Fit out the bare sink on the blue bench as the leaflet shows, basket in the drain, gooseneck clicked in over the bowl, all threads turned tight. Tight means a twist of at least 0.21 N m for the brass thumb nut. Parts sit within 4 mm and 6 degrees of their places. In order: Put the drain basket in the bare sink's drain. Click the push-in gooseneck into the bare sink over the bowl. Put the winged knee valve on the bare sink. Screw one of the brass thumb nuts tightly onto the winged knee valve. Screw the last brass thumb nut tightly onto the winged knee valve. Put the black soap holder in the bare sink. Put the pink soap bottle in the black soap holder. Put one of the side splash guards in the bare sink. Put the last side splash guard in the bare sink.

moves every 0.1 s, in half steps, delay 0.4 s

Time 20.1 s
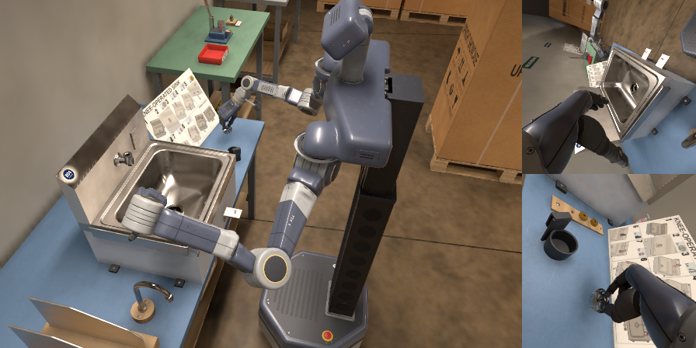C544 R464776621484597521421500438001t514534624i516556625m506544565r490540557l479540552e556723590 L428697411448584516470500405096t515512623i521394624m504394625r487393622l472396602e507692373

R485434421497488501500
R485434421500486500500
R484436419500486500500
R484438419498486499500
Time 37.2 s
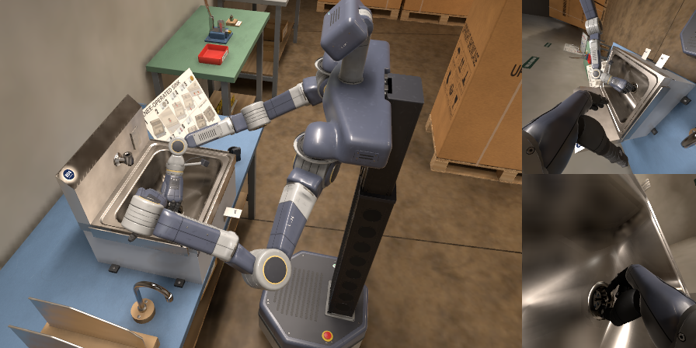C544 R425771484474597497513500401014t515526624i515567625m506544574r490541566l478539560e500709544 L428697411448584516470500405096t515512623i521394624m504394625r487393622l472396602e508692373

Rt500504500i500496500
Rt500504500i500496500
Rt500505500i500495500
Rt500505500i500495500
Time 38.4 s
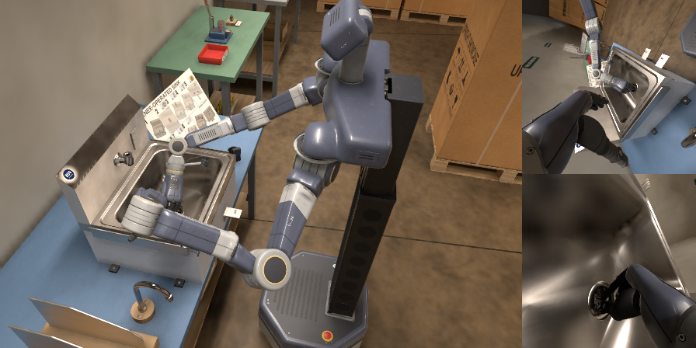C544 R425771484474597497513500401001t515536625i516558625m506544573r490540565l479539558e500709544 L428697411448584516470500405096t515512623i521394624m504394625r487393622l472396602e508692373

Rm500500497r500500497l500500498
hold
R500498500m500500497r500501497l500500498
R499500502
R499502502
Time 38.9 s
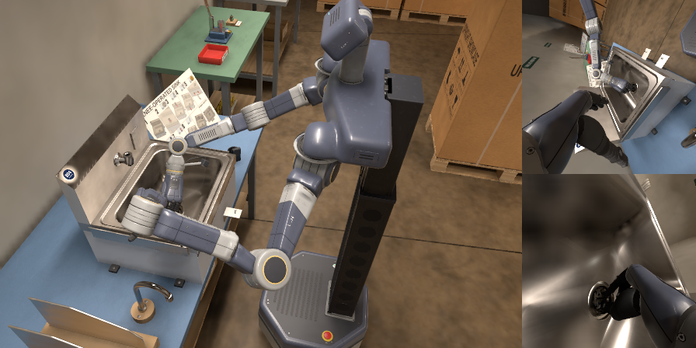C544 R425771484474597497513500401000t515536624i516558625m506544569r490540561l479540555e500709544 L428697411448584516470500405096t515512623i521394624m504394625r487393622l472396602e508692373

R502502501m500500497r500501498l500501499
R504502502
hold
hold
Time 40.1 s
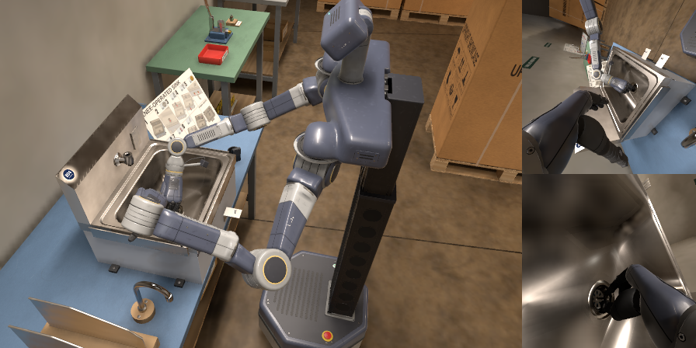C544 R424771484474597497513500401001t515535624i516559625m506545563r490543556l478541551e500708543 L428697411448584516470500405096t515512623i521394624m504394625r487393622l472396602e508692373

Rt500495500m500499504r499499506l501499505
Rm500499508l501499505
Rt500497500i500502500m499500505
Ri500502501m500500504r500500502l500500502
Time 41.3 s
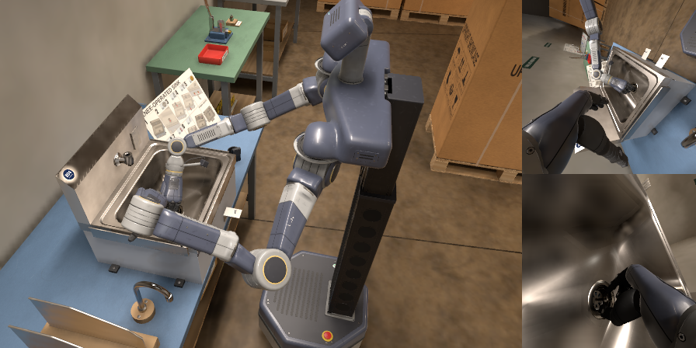C544 R424771484474597497513500401013t515527624i515567626m507543572r490540565l478539559e500708543 L428697411448584516470500405096t515512623i521394624m504394625r487393622l472396602e508692373

R505472503
R504490502
hold
hold
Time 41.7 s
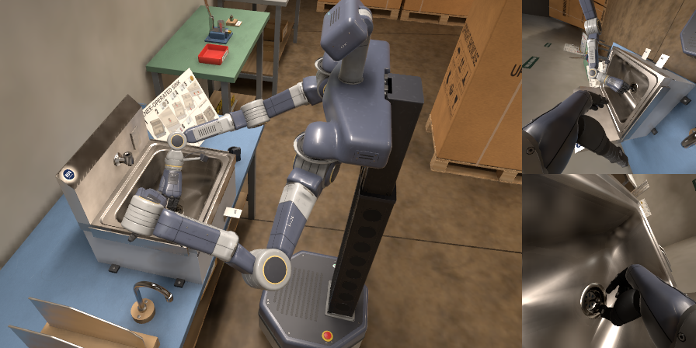C544 R425763484474596497513500401013t515527624i515567626m507543574r490540566l478539560e499708546 L428697411448584516470500405096t515512623i521394624m504394625r487393622l472396602e508692373

hold
Lr500502500
Li501500500m501500500r500520501l501508504
Li502500500r501552487l503537506
Lm502500500r502563458l507561486
Li502500500r502544447l507556457
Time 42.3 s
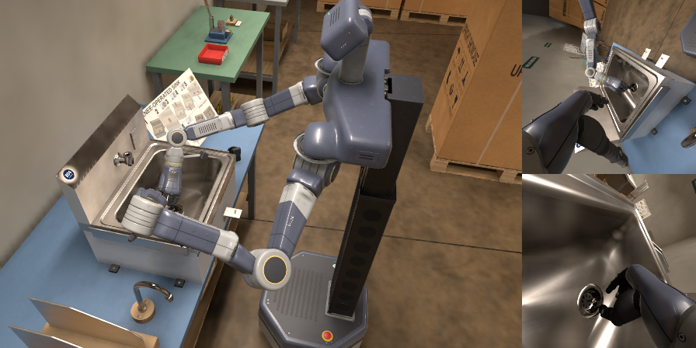C544 R425761484474597497513500401013t515527624i515567626m507543574r490540566l478539560e499707547 L428697411448584516470500405096t515512623i521394624m504394625r487393622l472396602e508692373

Lr502516459l505528452
Lr501502485l501504470
Lr500500498l500499493
R503496504 L502500501t500496501i500507501m500504500r500500497l500500498
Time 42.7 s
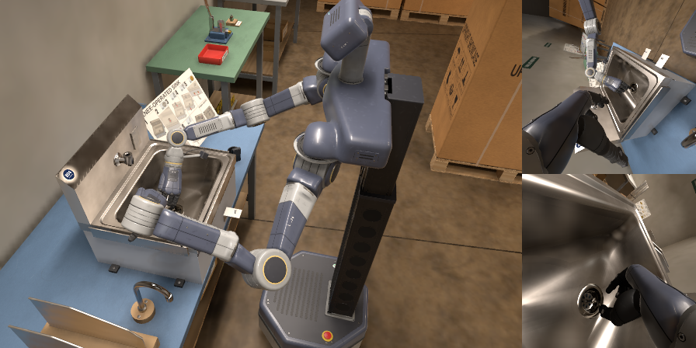C544 R425761484474597497513500401013t515527624i515567626m507543574r490540566l478539560e499707547 L428697411448584516470500405096t515512623i523394624m505394625r489454597l475447601e508692373

R509482513499504502500 L500516496t500488501i500515501m500512500
R516466526501508503500e509502545 L495534491500498500500t500489501i500514501m500512500l500500498
R522450542503512504500 L490550484499496502500t500487500i500511500m500512500
R526436552503516504500 L486564478499496502500t500488500i500511500m500512500
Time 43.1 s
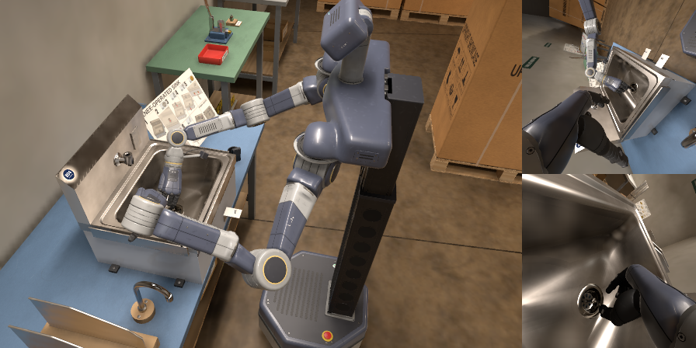C544 R425761484474597497513500401013t515527624i515567626m507543574r490540566l478539560e499707547 L428697411448584516470500405096t515512623i524395624m506394625r490460570l479461562e508692373

R531430560502520505500 L484576474501496503500t500487500i500511500m500512500
R536428562501522507500 L483584472501496503500t500486500i500511500m500512500e508530511
R541432567501524507500 L483586472499496502500t500488500i500512500m500512500e506524510
R541436571503524508500t500501500 L483582472499496502500t500490500i500505500m500512500e503524512
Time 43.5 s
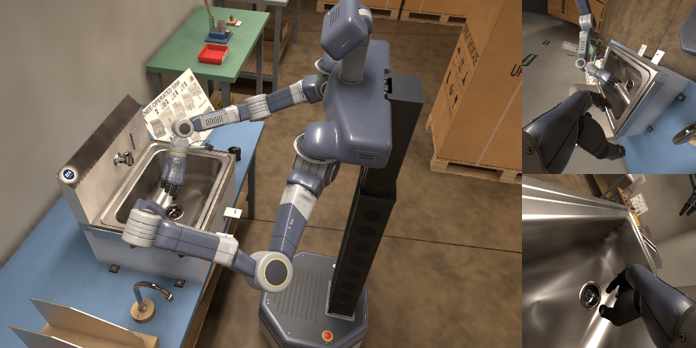C544 R428753491472596500505502400013t515527624i515567626m507543574r490540566l478539560e502708557 L426707408448584515472500404074t515498624i524411626m506408625r490460566l479461560e509696374

R543444576503524508500 L485574475499496502500t500493500i500506500m500505500e497522514
R546452580501524507500 L488564479499496502500t500498500m500505500e497516512
R546460584501524507500 L492548485t500501500i500501500m500501500
R546466589503522508500 L494530490499498502500t500496499i500504499m500505499r500500499l500500499
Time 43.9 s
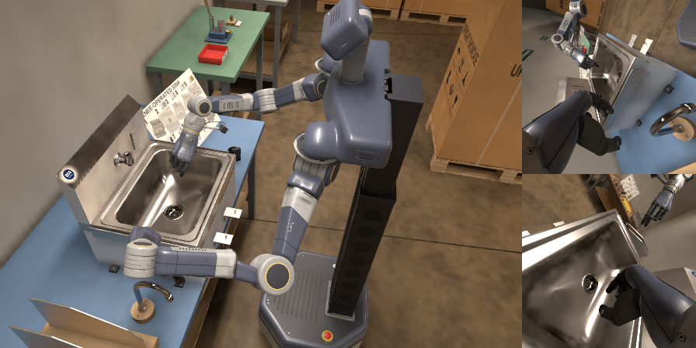C544 R436737506466594506487502401013t515527624i515567626m507543574r490540566l478539560e510710572 L421726401446583514475500403043t515482624i524426626m506423625r490460566l479461560e511703376

R545474591501518507500e567516537 L497514496t500498500i500501500m500501500l500499500
R544478593500518509500e571516532 Lt500495499i500503499m500502499l500500499
R543482594501516507500 Lt500500501i500499500m500499500l500500501
R543484594501514507500 Lt500501500
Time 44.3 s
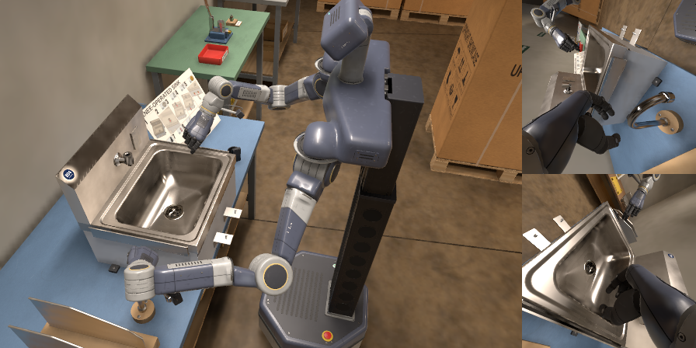C544 R446727524462591514469502405012t515528624i515567626m507543574r490540566l478539560e522714583 L418739397445583513477500403035t515479624i524429626m506429625r490460566l479461560e510707379

R540486595501514507500 Lr500500501
R540488597500512504500
R540488597500512504500e561508507
R540488597500512504500e559506506 Ll500500499
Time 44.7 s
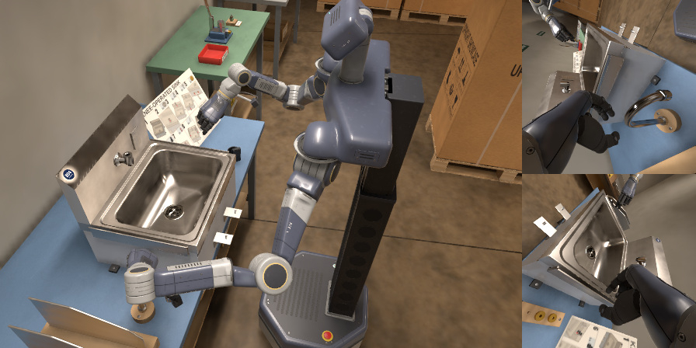C544 R455722545458589519457499410012t515528624i515567626m507543574r490540566l478539560e539718590 L418740396445582513477500403030t515476624i524431625m506431625r490460566l479461560e510707379

R538490596500510504500e552504503
R538490596500510504500e547504500
R538490596500510504500e540502500
R538490596500508504500e535498501
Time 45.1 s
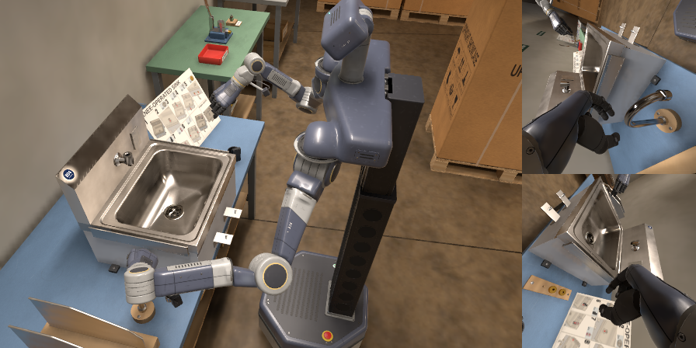C544 R464719566456587524448497415012t515528624i515567626m507543574r490540566l478539560e554722591 L418740397445582513477500403032t515477624i524430625m506430625r490460566l478461560e510707379

R537490598500508504500e530494506
R535490597500508504500e527490509
R535492597500508504500e522486510
R535490597500508504500e519484511 L503498499
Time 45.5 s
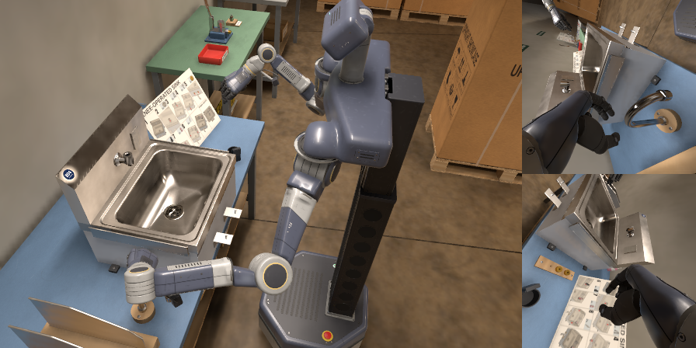C544 R472717588454585527442495419012t515528624i515567626m507543574r490540566l478539560e565723591 L418740397445582513477500403032t515477624i524430625m506430625r490460566l478461559e510707379

R533490587500506504500e514482513
R529492577500506504500e511482514
R523494558
R517496539
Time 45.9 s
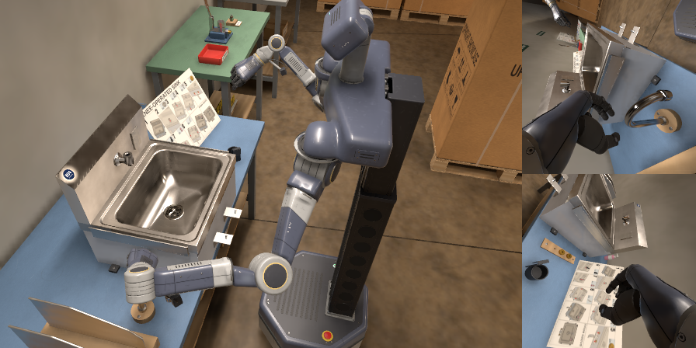C544 R480715610453583529438492422012t515528624i515567626m507543574r490540566l478539560e571721592 L418740397445582513477500403032t515477624i524430625m506430625r490460566l478461559e510707379

R508498520500502500500
R502498505
hold
hold
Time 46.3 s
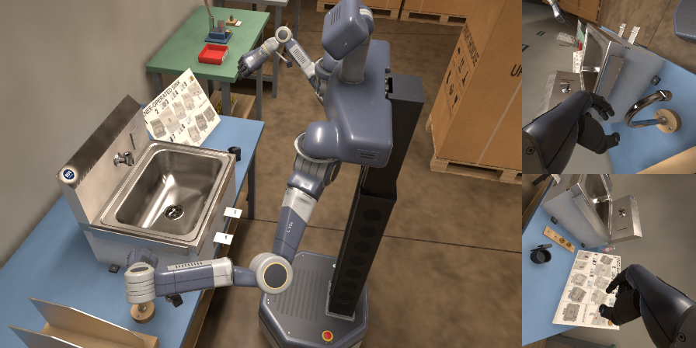C544 R486713625451582530436490424012t515528624i515567626m507543574r490540566l478539560e574717595 L418740397445582513477500403032t515477624i524430625m506430625r490460566l478461559e510707379

hold
hold
hold
R501500498
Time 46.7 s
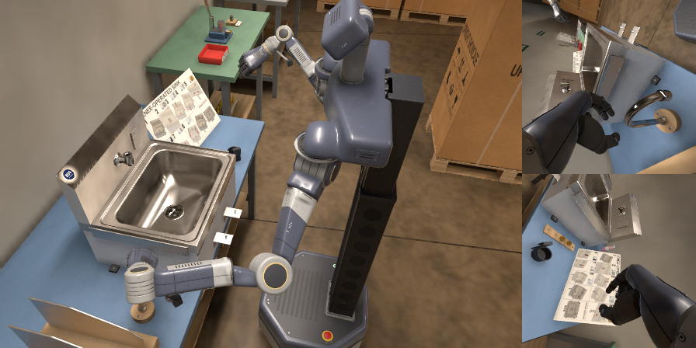C544 R486713626452582531435490425012t515528624i515567626m507543574r490540566l478539560e574716596 L418740396445582513477499403032t515477624i524430625m506430625r490460566l478461559e510707379

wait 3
L500518500
L498536499
L498540499
L497538501501498503500
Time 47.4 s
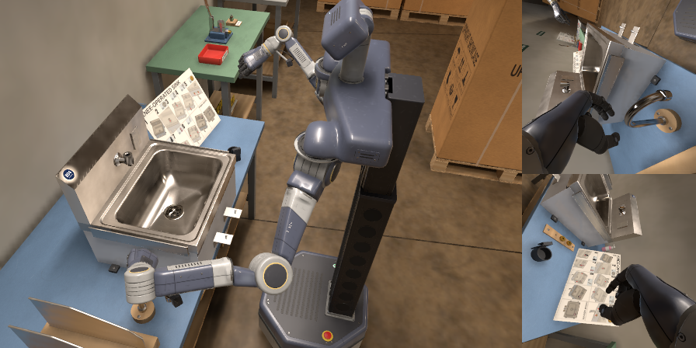C544 R486714626452582531435490425012t515528624i515567626m507543574r490540566l478539560e574717596 L418740396445582513477499403032t515477624i524430625m506430625r490460566l478461559e510707379

L497534501
L500526500500500500500
L500516500
hold
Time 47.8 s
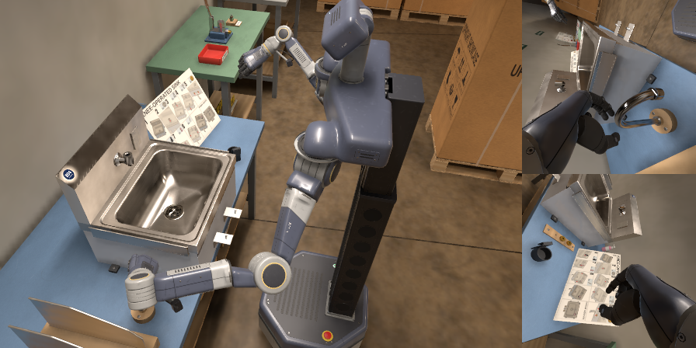C544 R486714626452582531435490425012t515528624i515567626m507543574r490540566l478539560e574717596 L417748396444582513477500403032t515477624i524430625m506430625r490460566l478461559e510709381

hold
Lt500497500i500503500m500503500
Lt500496500i500504500m500504500
L503498499i500504500
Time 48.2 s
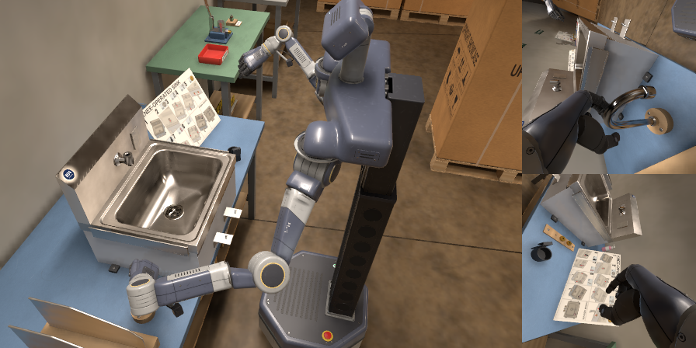C544 R486714626452582531435490425012t515528624i515567626m507543574r490540566l478539560e574717596 L417753397444582513478500403032t515477624i524430625m506430625r490460566l478461559e509711382

Lt500497500i500504500m500504500
Lt500497500i500504500m500504500
Lt500497500i500504500m500504500
Lt500497500i500504500m500504500
Lt500497500i500504500m500504500
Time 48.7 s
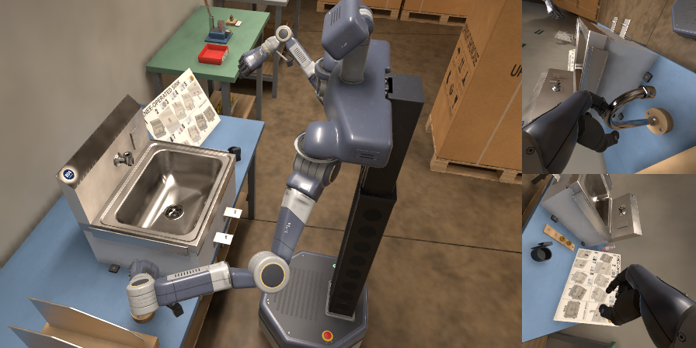C544 R486714626452582531435490425012t515528624i515567626m507543574r490540566l478539560e574717596 L417753397444582513478500402025t515473624i524434625m506434625r490460566l478461559e509711382

Lt500497500i500504500m500504500
Lt500496500i500505500m500504500
Li500505500m500504500
Lt499501500i499500500m500504500
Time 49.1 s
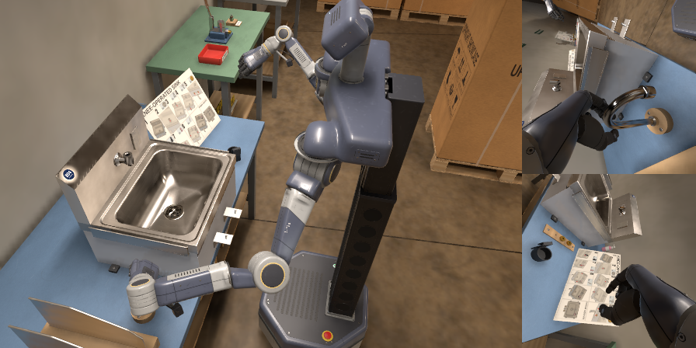C544 R486714626452582531435490425012t515528624i515567626m507543574r490540566l478539560e574717596 L417753397444582513478500402017t515470624i524439625m506439625r490460566l478461559e509711382

Lt500496499i499502499m500501499r500500499
Lt501487496i499505498m500504498r500500498l501500498
Lt501483495i499508497m500505497r500500497
Lr500500497l501499497
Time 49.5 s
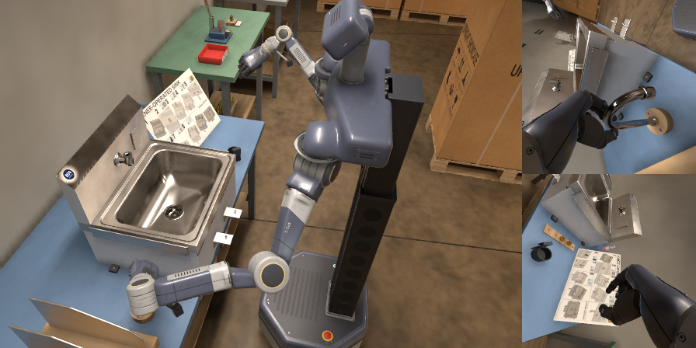C544 R486714626452582531435490425012t515528624i515567626m507543574r490540566l478539560e574717596 L417753397444582513478500402011t515468625i524443626m506443625r490460566l478461559e509711382

Li498508497m500506497r500500497
Lr500500497l501500498
Lm500507497r500500497l500500498
Lr500500497l500500498
hold
L502498501r500499497l500499498
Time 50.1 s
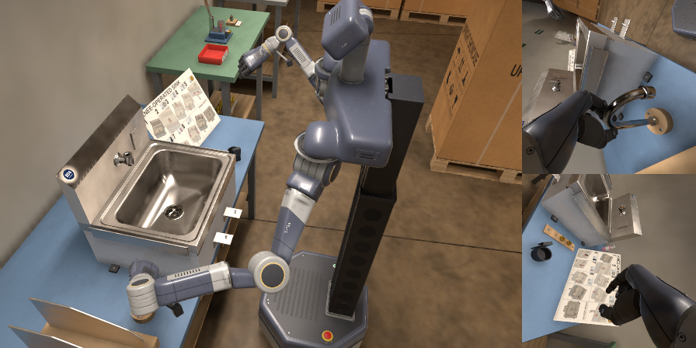C544 R486714626452582531435490425012t515528624i515567626m507543574r490540566l478539560e574717596 L417753397444582513478500402009t515466624i524443625m506443625r490460562l479460556e509711382

L497490501499500497500
L493482501498500495500
L495474502t501485495m499507497r500499498l500499498
L499468502
L502462501500500500500t502484494i498509497r499499499e496482489
L503458499t502482494i498510497m499508496r499498499e495480487
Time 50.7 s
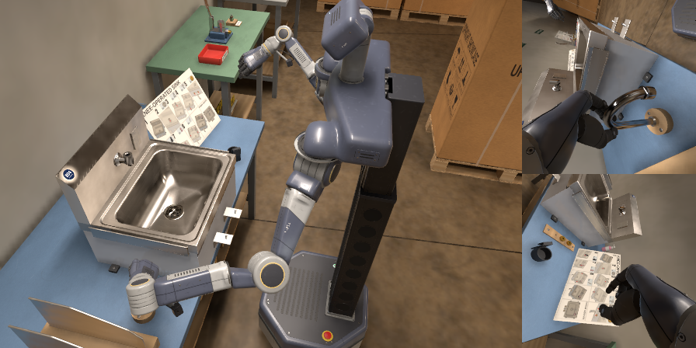C544 R486714626452582531435490425012t515528624i515567626m507543574r490540566l478539560e574717596 L416752397445583512478500402009t515466624i524443625m507443625r490460558l479459553e508711382

L499452502t502480493i498511496m499509496e494480490
L497444505501500498500
L494426513i498512495
L490414522t501482493
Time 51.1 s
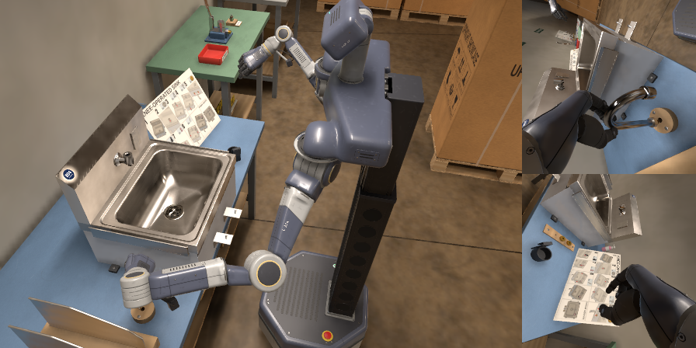C544 R486714626452582531435490425012t515528624i515567626m507543574r490540566l478539560e574717596 L415746397447584512478500402008t515466624i524443625m506443625r490459556l478458551e507707381

L487406531499500497500
L487404540e469454496
L488408548499500497500e470454499
L489412555e467454504
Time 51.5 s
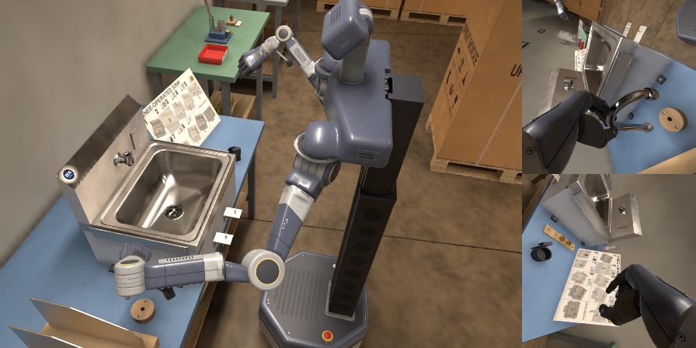C544 R486713626452582531435490425012t515528624i515567626m507543574r490540566l478539560e574716595 L414733398447584512478500402007t516465624i524442626m505444625r490457556l478458551e505702379

L488414561
L487418567501500498500
L490424571
L489426573
